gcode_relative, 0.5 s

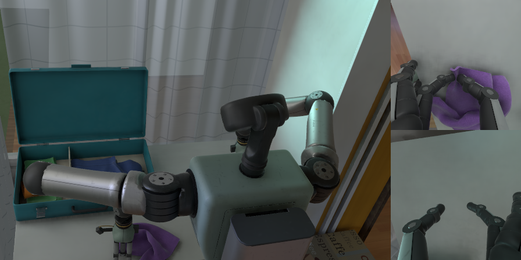R 564 -259 144, 8 -18 -98, -100 -1 -8, 43, tips 0 -31 145, 23 102 129, 0 30 147, -23 103 129. L 295 296 18, -1 0 -100, 99 -16 -1, 0, tips 0 10 143, 23 -79 144, 0 -8 144, -23 -78 145. Base. Camera -670 447 1320, 76 -28 -59, -26 -96 13

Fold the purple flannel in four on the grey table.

T1 G91 G1 X0.0 Y0.0 Z0.0 A0.0 B0.0 C0.0 S43.3
T2 G91 G1 X3.0 Y-3.3 Z14.8 A0.1 B-0.6 C0.5 S0.0
